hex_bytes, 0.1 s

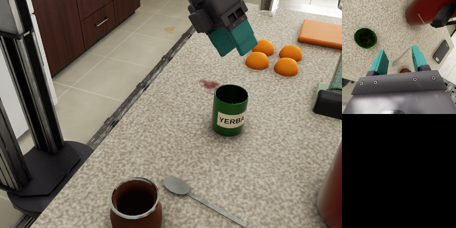R 121 308 573, 53 81 -24, 38 -48 -79, 57. Camera 573, 0 64 77, 100 0 0

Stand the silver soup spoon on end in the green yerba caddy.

7A98C782E7BC80398164C
